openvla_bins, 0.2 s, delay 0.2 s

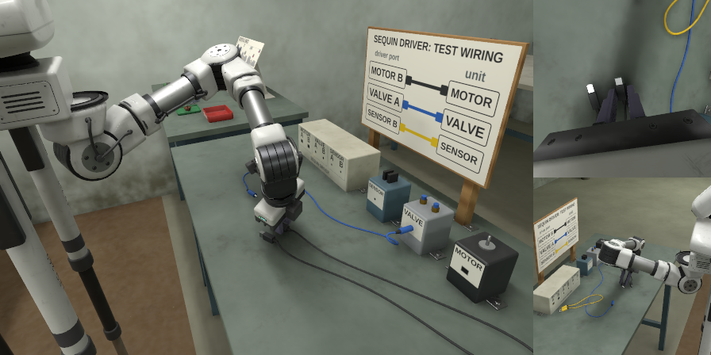R 35 104 776, 8 59 80, 61 -67 43, 19. Base. Camera 484, -6 -88 -48

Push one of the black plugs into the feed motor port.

129 128 130 114 123 140 37 128 128 128
